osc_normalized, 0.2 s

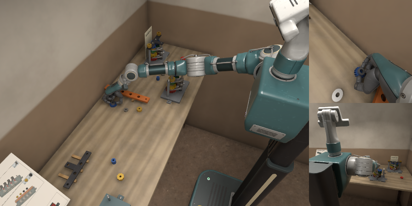R 740 -4 7, -6 19 -98, 94 35 1, 15, tips 17 26 107, 17 68 107, 6 44 74, -10 40 66, -21 39 59. Base. Camera 205 663 924, 27 -62 -74, -92 -40 0

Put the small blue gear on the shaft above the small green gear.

[0.000, 0.000, 0.000, 0.000, 0.000, 0.000, 0.71, 0.000, 0.012, 0.000, 0.001, -0.013, 0.002, 0.000, 0.000, 0.000, 0.000, 0.000, 0.000, 0.000, 0.000, 0.000, 0.000, 0.000, 0.000]
